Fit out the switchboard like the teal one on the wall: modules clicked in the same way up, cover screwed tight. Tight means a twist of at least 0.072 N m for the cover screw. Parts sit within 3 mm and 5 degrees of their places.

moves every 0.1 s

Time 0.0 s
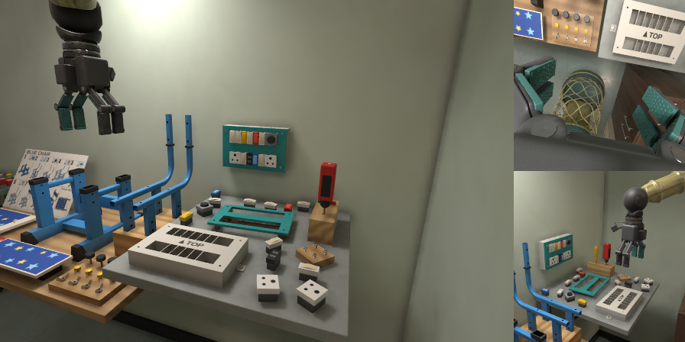C514 R411517397499600501590501456112e454422291

hold
B504500499
B515500497
B529500493
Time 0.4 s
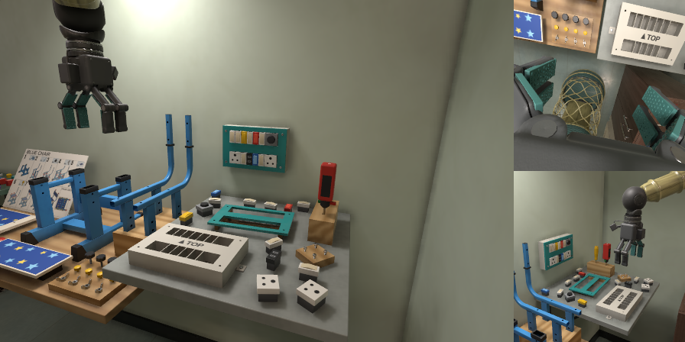C514 R413516400500600501590501456112e455422293

B541500490
B551499488
B557499486
B559499487
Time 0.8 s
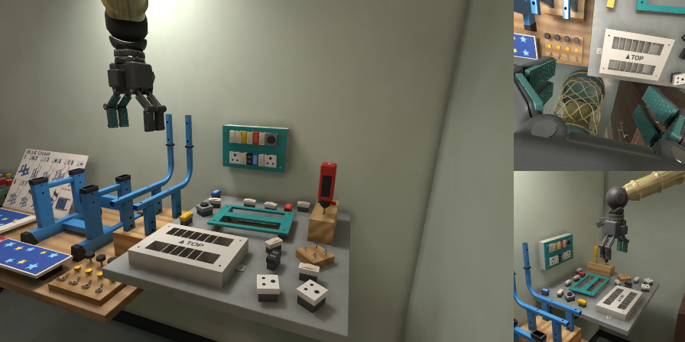C514 R429517417499600501588501453112e465422307

B558499488
B553499488
B543500491
B531500494
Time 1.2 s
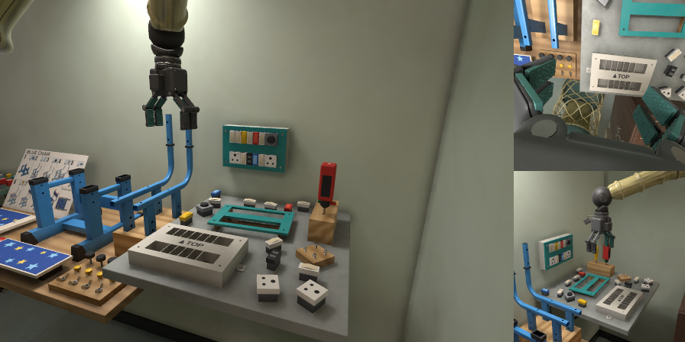C514 R443518433499600501587501450112e477422322

B517500496
hold
hold
hold
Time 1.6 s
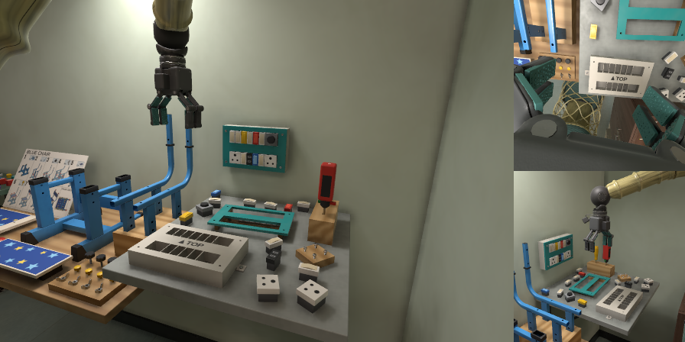C514 R445517434500600501586501449112e480422325

hold
hold
hold
R501500500
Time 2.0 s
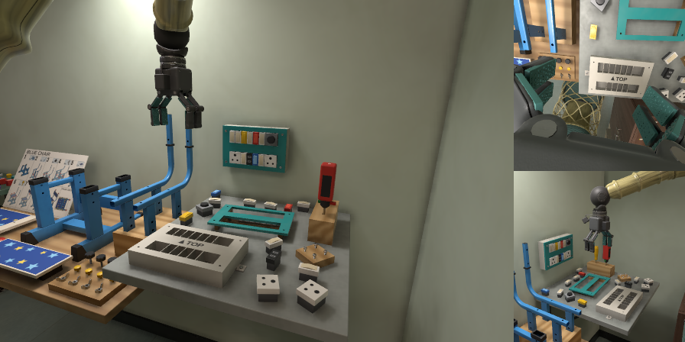C514 R445517435500600501586501449112e480422325

R513504506500499500500
R527509513500498500500
R541513519500497500500
R549516523500496500500e524522515
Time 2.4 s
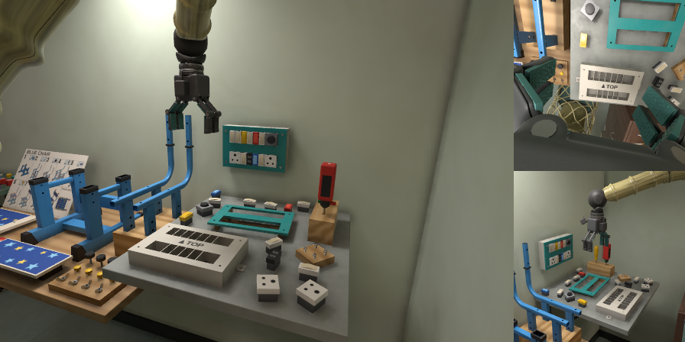C514 R458521441499600501588501453112e484426328

R552517525500495500500e525525517
R554518525500495500500e522525517
R554517525500496499500e520525517
R553516525500496499500e519525518
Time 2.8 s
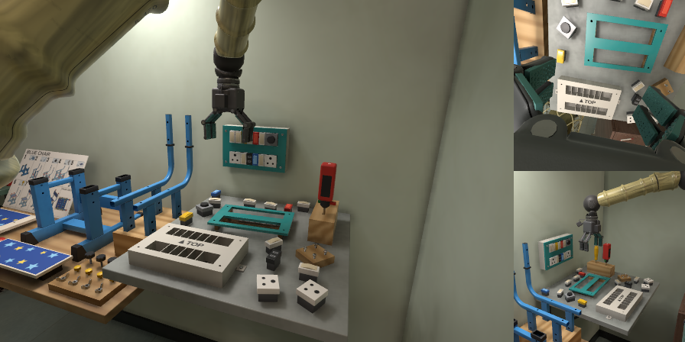C514 R479528450499600500591501458112e494437335

R552517525500495499500e517525519
R552517525500495499500e515526519
R552517524501496499500e513527520
R550515523501496499500e512527520
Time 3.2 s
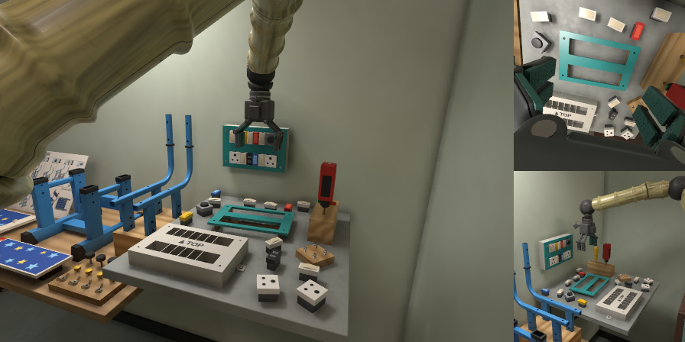C514 R504536462499600500594501465112e501449344

R540512519500497499500
R529509514500498499500
R514505507
R504500502501499499500
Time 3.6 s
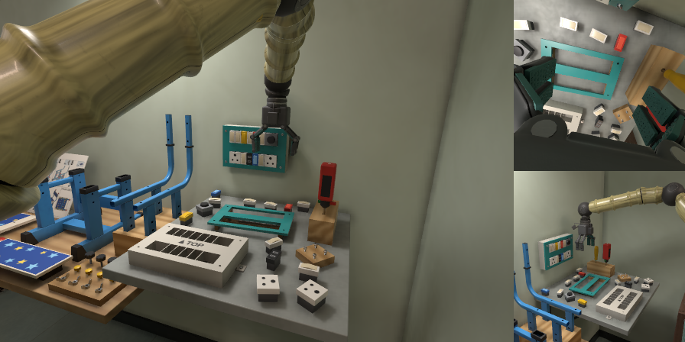C514 R515540467500600499595500468112e504456350

hold
hold
R499500501
hold
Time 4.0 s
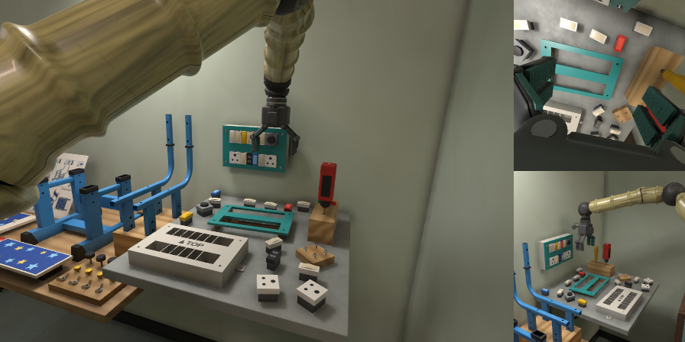C514 R515539467500600500595500468112e504456350

hold
R498499501
hold
hold
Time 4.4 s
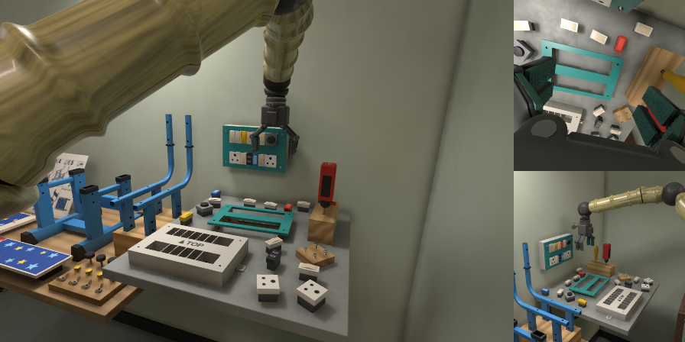C514 R514539468500600500595500468112e503456350

R500500500
hold
R502507499500500500460
R507519498500500500460
R512533497500501500460e511515501
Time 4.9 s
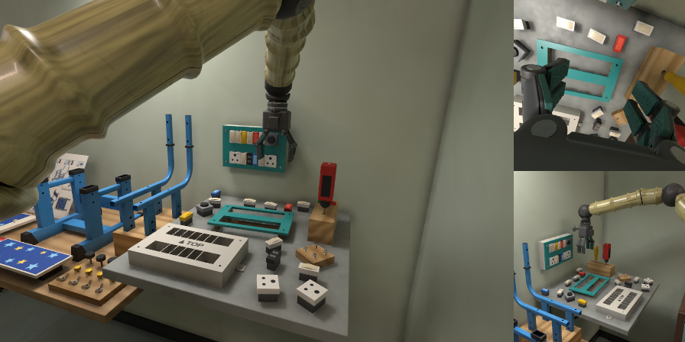C514 R516545467500600500595500468076e504457351

R517544496500501500460
R520550497501500500464
R521551500501500500500
R520546509e510531515
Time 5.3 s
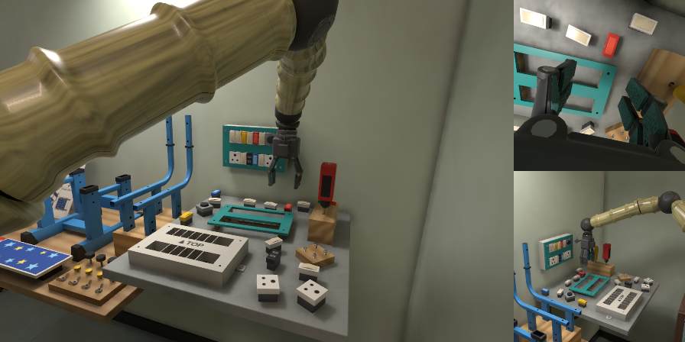C514 R525566467500600500595500468072e509467353

R518536524500501500500
R513527529
R506521524501501500500
R502514513
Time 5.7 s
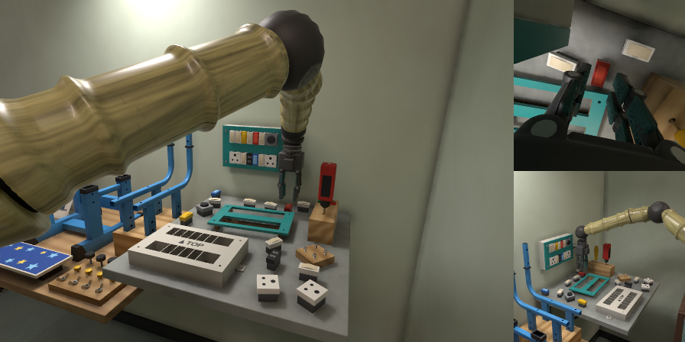C514 R530578477499600500594501466035e509480364

hold
hold
hold
hold
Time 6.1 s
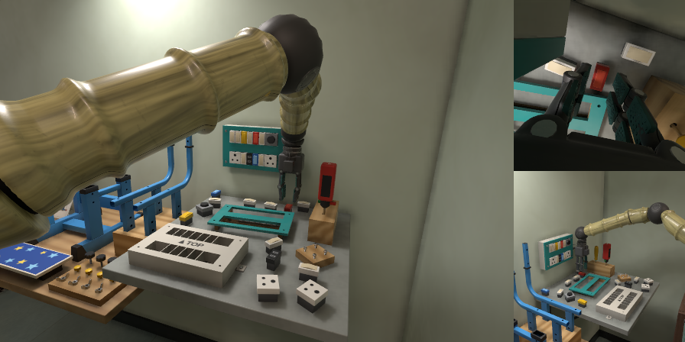C514 R530578477499600501594501466035e509481365

hold
hold
hold
R500499499
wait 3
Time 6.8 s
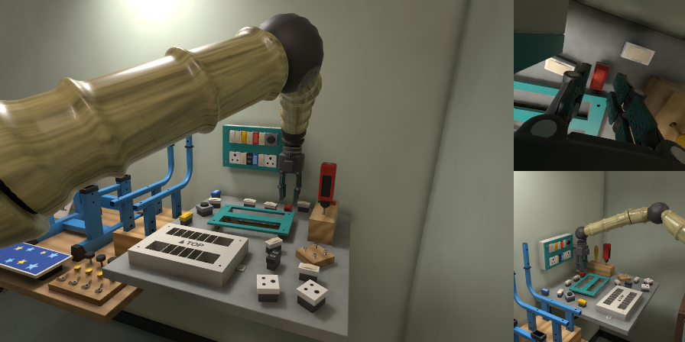C514 R530578477499600501594501466035e509481365

R500508500500499500500
R500516499
R500520499500499499500
R500519500
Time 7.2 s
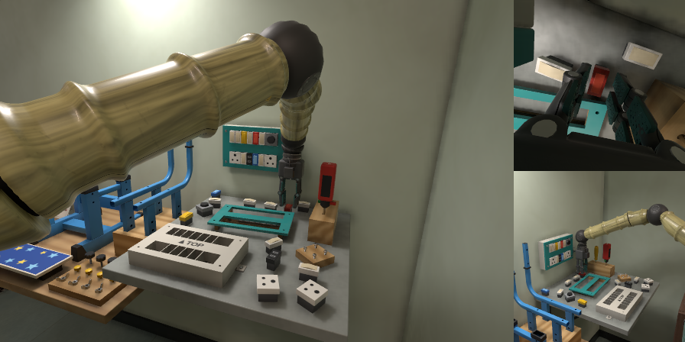C514 R531585477500600501595500468035e509483366

R499512500
R499505500e503505499
R499500500
hold
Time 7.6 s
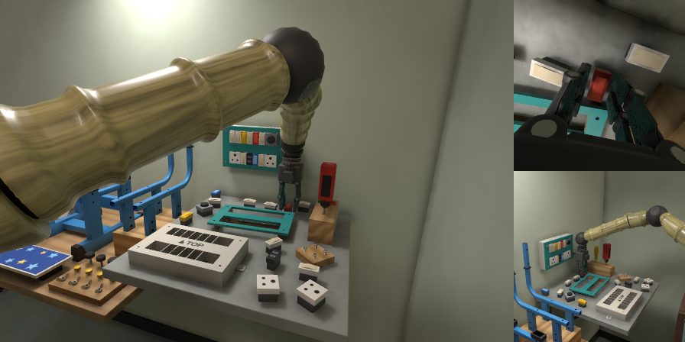C514 R530587477500600501595500468035e510485366

hold
R499499500500500500478
hold
hold
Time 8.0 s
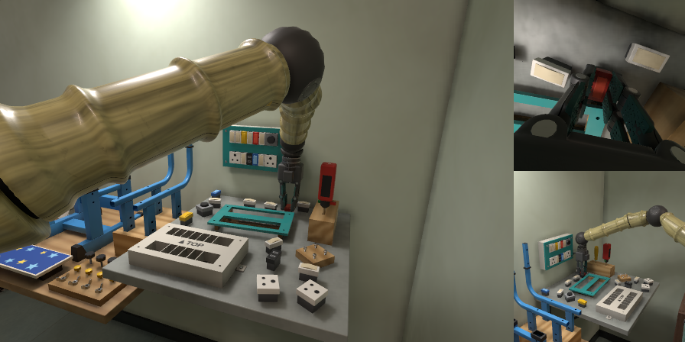C514 R530587477500600501595500468022e510485366

hold
R500500500
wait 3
R499485500
R498469498
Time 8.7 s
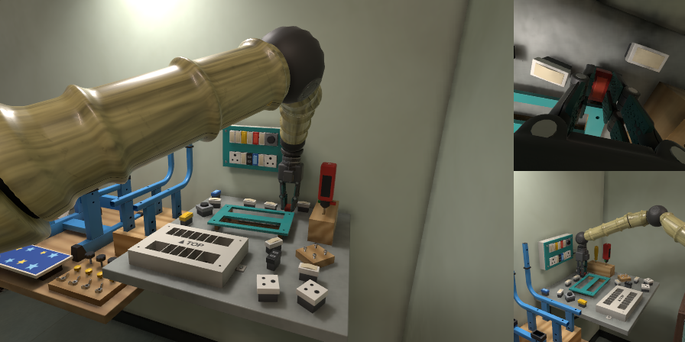C514 R530587477500600501595500468022e510484366

R489457490
R479458480e501466475
R468471470e503465469
R460487462e502467467
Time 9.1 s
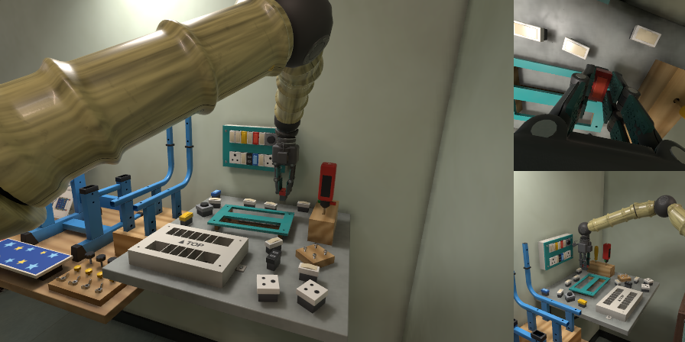C514 R522569469501600502595500468022e510470356

R456497459e501470468
R454498459e500472470
R455499458
R455500457
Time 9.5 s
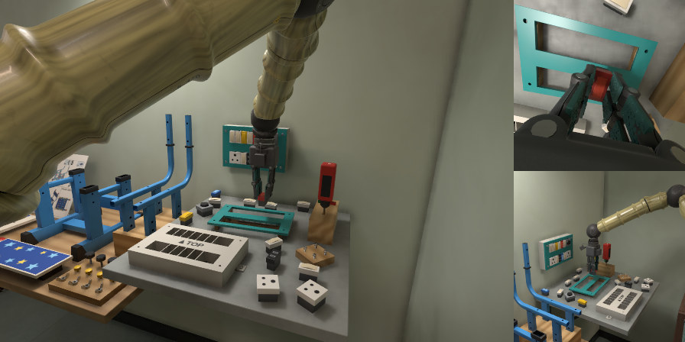C514 R504568451501600502595500468022e509457343

R455500457e495477475
R455500458499501501500e495480476
R455500458e493480478
R455500459e491479481
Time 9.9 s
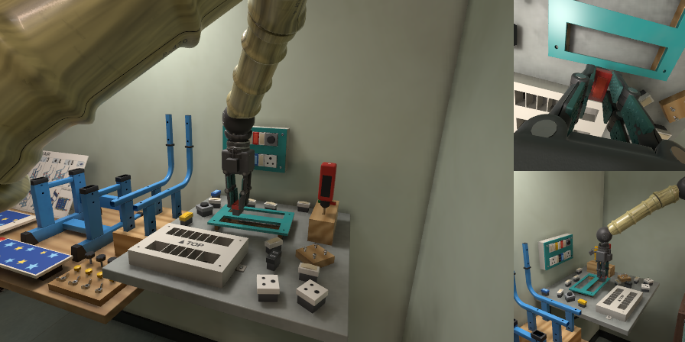C514 R485568433500600502594500467022e506447332

R455502459e490480483
R458504461
R468508470
R478510479
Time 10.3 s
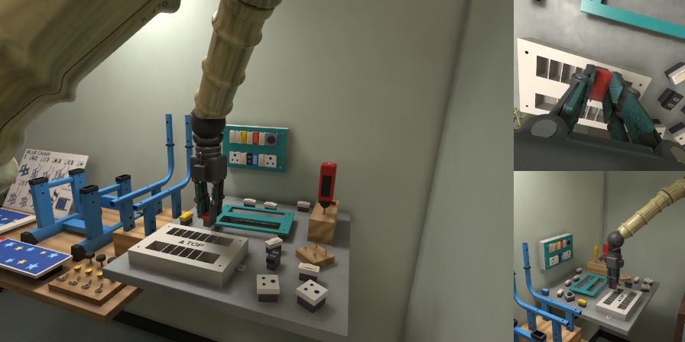C514 R468570417500600501594500467022e501439327

R488507490
R496502497
hold
hold
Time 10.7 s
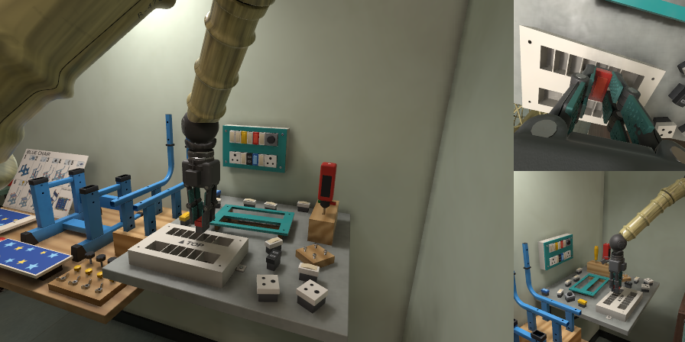C514 R465572414499600501594501467022e500438327

R500505500
R500510500e504505505
R500513500
R500514500
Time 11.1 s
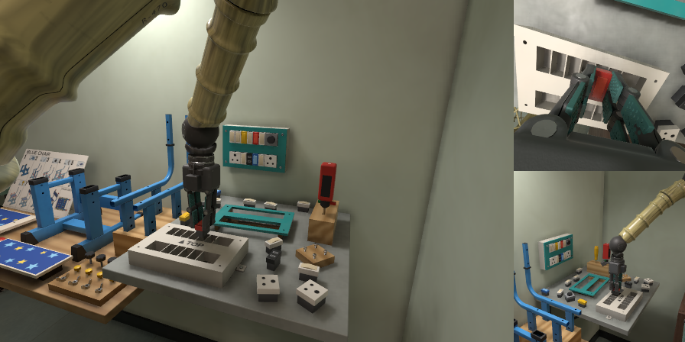C514 R465575414499600501594501467022e501440329

R499515500
R499514500
R500515500
R500518500
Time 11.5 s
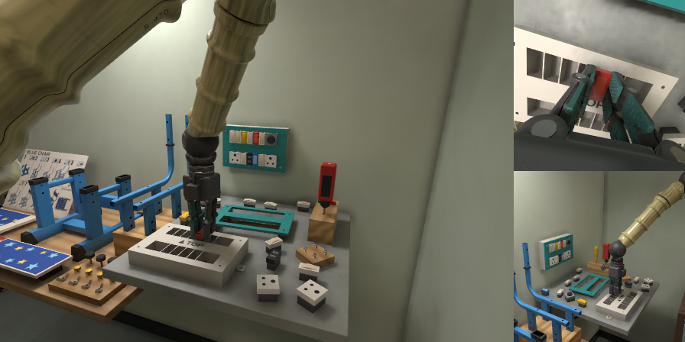C514 R465581414500600501594501467022e500441333

R500515500
hold
R500507499
R500502499e504503498
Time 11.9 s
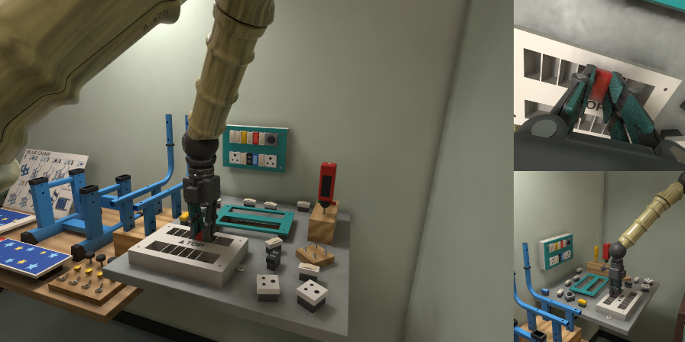C514 R465582414500600501594501467022e500441334

R500501499e504503498
hold
hold
R500500500500500500500
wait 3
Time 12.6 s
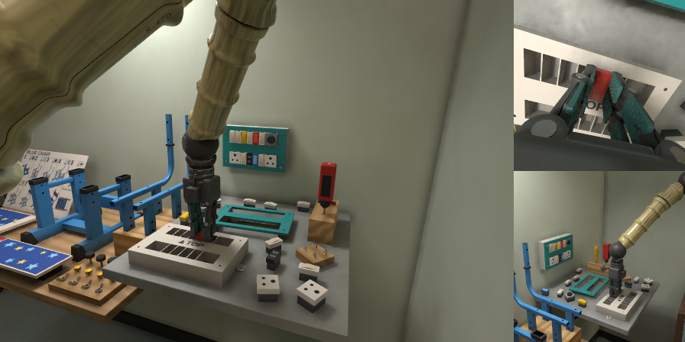C514 R465582414500600501594501467022e500442334

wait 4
R500500500500500500510
hold
hold
hold
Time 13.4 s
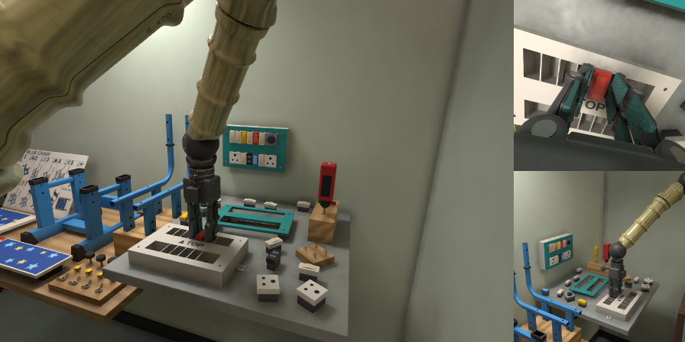C514 R465582414500600501594501467032e501442333

hold
R500490502
R501475505500500500526
R508473519e504500493
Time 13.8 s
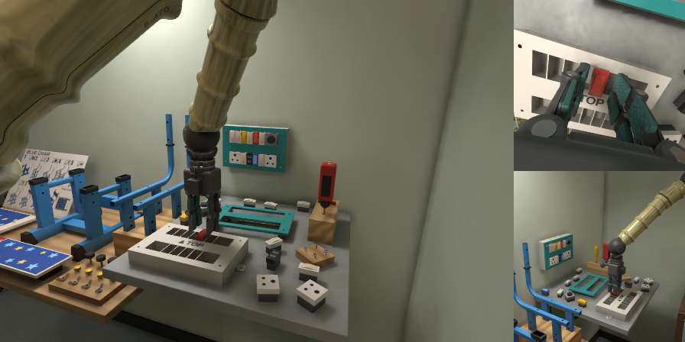C514 R466575416500600501594501467048e500440331

R517484541e506513513
R523496557499499501500e505521529
R525501562e502524536
R524500561501499500500e501525537
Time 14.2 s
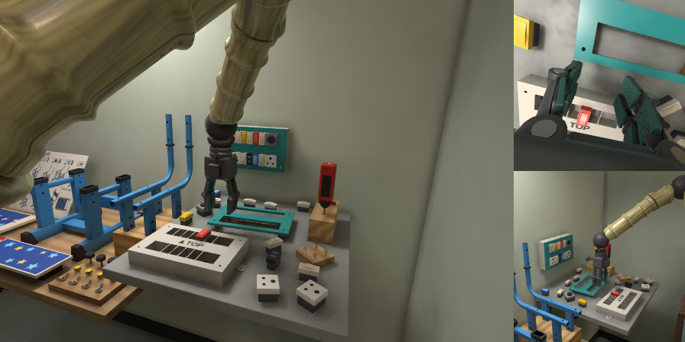C514 R474573437499600500595501468058e502448340

R524499560501499499500e499525537
R525500562501499499500e496527538
R525502562e495529539
R524503561501499499500e493531539
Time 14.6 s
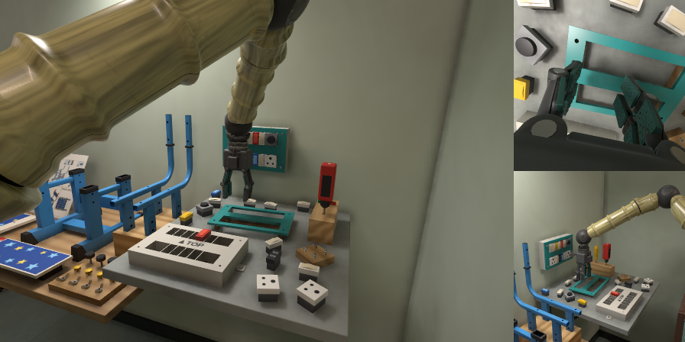C514 R486573466499600500595501469058e501460357

R524504560e490533541
R520509550e491532535
R514514536
R507513520501499500500
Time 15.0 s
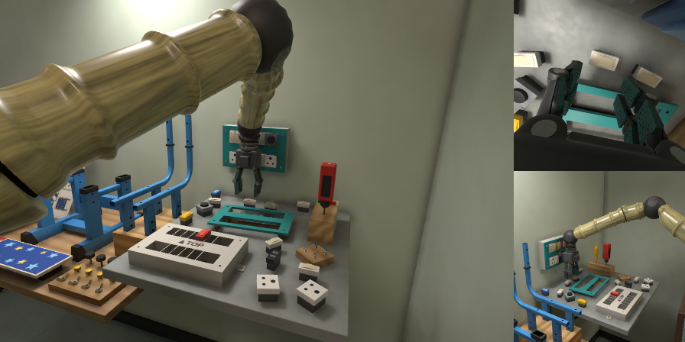C514 R493577483499600500595501470058e498473372

hold
hold
R500499500501500499500
hold
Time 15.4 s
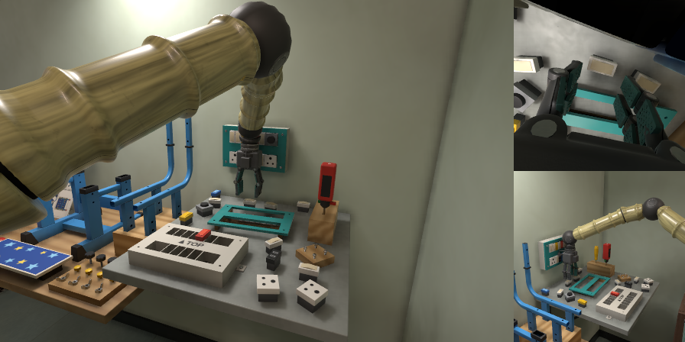C514 R494578485499600501596501470058e497475373

R500505501
R499513501
R499519500
R499520500
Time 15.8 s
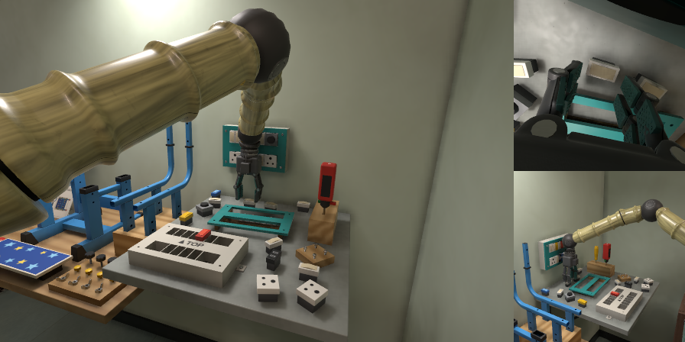C514 R494584486499600501596501471058e497477375

R500515500
R500508500
R500502500
R500500500500500499478
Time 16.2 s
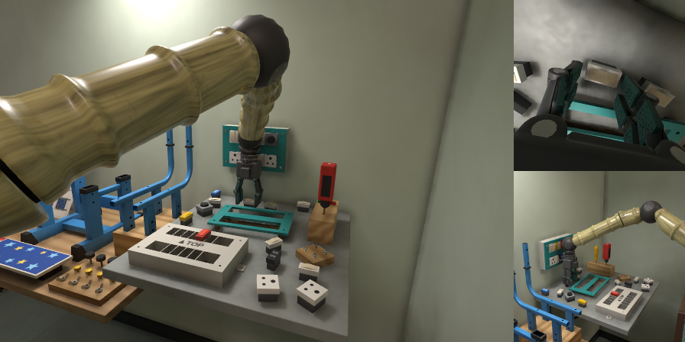C514 R494587486500600501596501470058e497479376

hold
hold
hold
hold
hold
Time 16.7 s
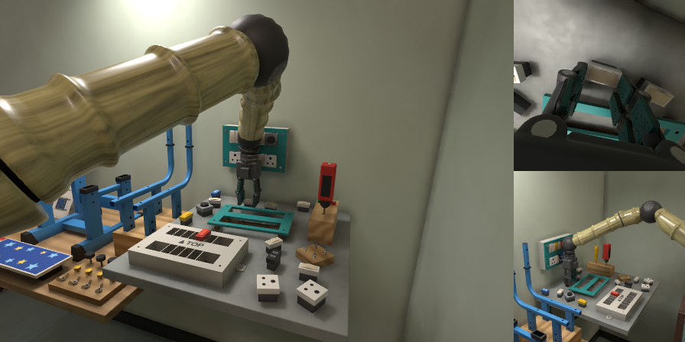C514 R494587486500600501596500471044e497479376

R499485499
R499469497500499500500e502486489
R496457486500492500500
R493458472500484500500
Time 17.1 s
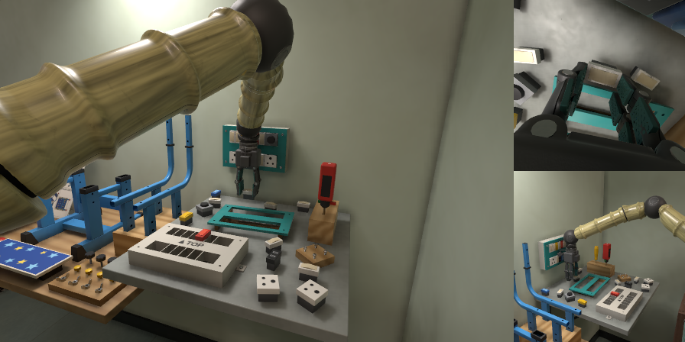C514 R493574482500600501598500478044e498473371

R489471458500476500500
R486487447499469501500e525481455
R485498441499465501500e529489453
R486500441499465501500e527492453
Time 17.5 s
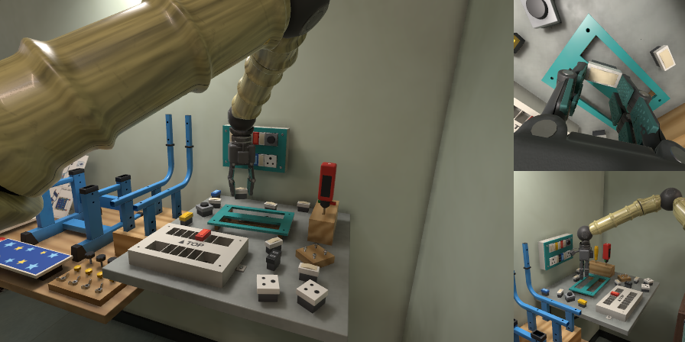C514 R488569462500600502598500517044e507463352

R485500441499465500500e525495454
R484500441499465500500e523497455
R484501441499465500500e522500455
R484501441499465500500e521503455
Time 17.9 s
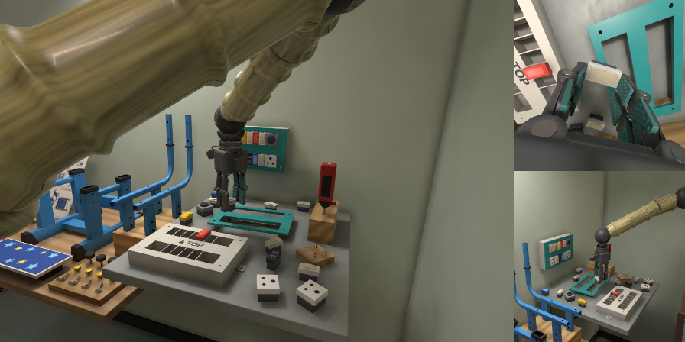C514 R481569434500600502573498569044e517461332

R485502441498466500500e520506456
R485504444498467500500e519508459
R488508457499475501500
R492511471499483501500
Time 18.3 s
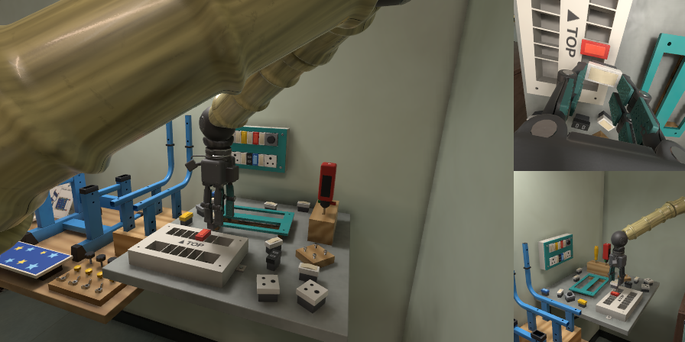C514 R476571413500600502538498592044e525463315

R496508486499491500500
R498503496
hold
hold
hold
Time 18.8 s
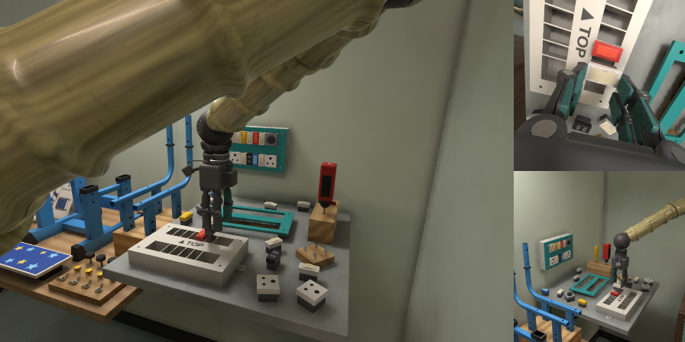C514 R475572411500600501534499594044e526464313

hold
R499505500
R498510500
R498513501
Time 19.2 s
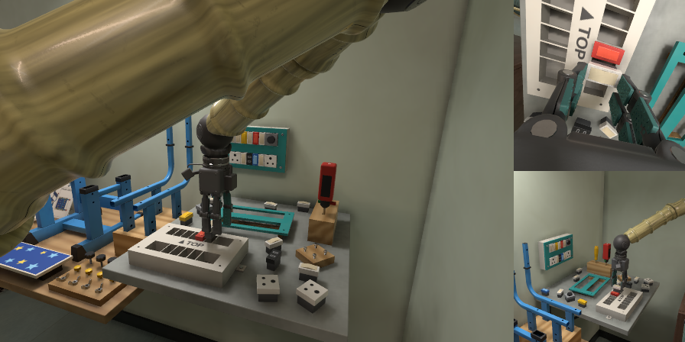C514 R475575411500600501534499594044e526465314

R499513501
R499513500
R500514499e503508504
R500517500
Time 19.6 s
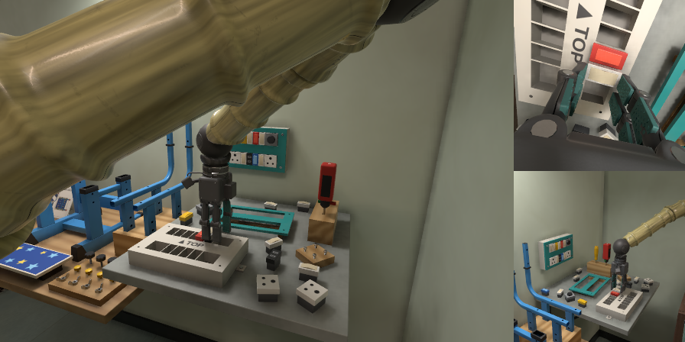C514 R475580411500600501533499594044e526467317

R500519500
R500515500
R500512500
R500508500
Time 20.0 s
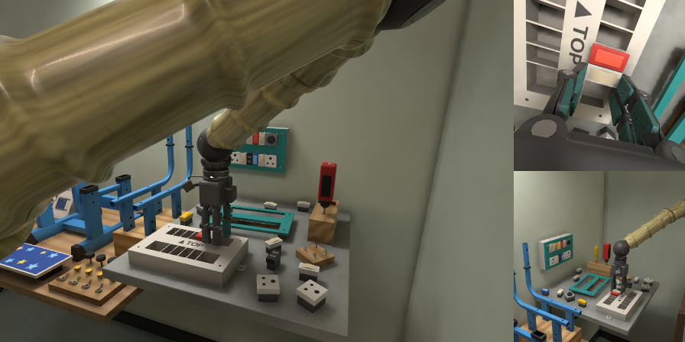C514 R475582411499600502533499594044e527468317

R500503499
R500502499
hold
hold
R500500500500500500500
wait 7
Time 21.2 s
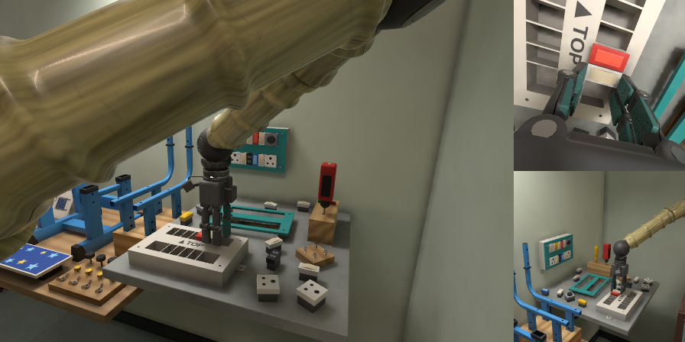C514 R475582411499600502533499594044e527468317

R500500500500500500510
hold
hold
hold
